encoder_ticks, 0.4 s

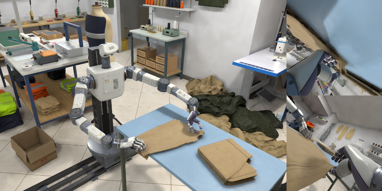R joints 69 33 -76 50 -5 34 76, 783 -148 754, 50 59 -64, 40 49 77, 27, tips 15 26 124, 21 68 126, 4 67 125, -12 68 121, -27 70 109. L joints 81 26 -86 23 146 -50 171, 856 289 761, 97 -19 -17, 25 78 57, 28, tips 15 -26 124, 21 -67 125, 4 -71 126, -13 -67 121, -27 -70 109. Torso joints 458. Base. Camera 1723 -795 1725, -73 51 -46, 58 82 0
2834,2422,1180,2616,1987,2441,2917,27,15,26,124,21,68,126,4,67,125,-12,68,121,-27,70,109,2968,2349,1069,2309,3710,1476,3995,28,15,-26,124,21,-67,125,4,-71,126,-13,-67,121,-27,-70,109,458,0,0,2048

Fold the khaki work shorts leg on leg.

2834,2425,1180,2617,1987,2442,2917,26,15,26,125,21,67,126,4,67,125,-12,67,121,-28,70,109,2973,2365,1065,2338,3702,1484,3999,26,15,-26,124,21,-67,125,4,-67,125,-13,-67,121,-28,-69,109,458,0,0,2048
